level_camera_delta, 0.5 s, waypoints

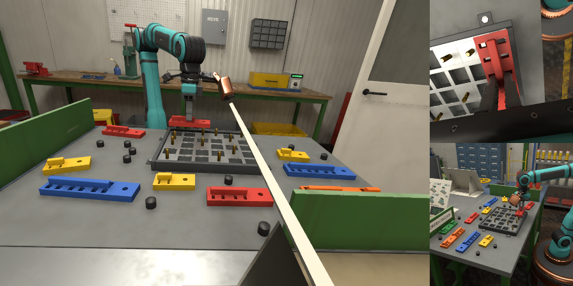R -79 210 720, 0 100 0, -4 0 100, 11. Camera 303, 3 39 92, 100 -7 0

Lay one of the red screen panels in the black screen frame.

R500524500500500500489
